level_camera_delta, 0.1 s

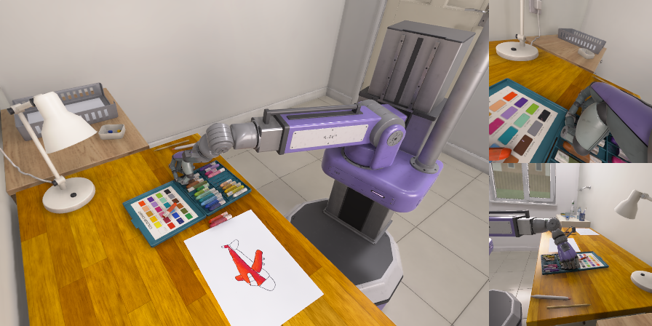R -199 612 672, -27 93 -25, -68 0 73, 0, tips 18 37 104, 20 56 103, 7 32 77, -8 29 70, -16 30 60. Camera 624, 1 62 78, 100 -2 0

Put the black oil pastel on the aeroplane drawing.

R504484494500499500500t500506496i501494497m500499496r500500496l500501498
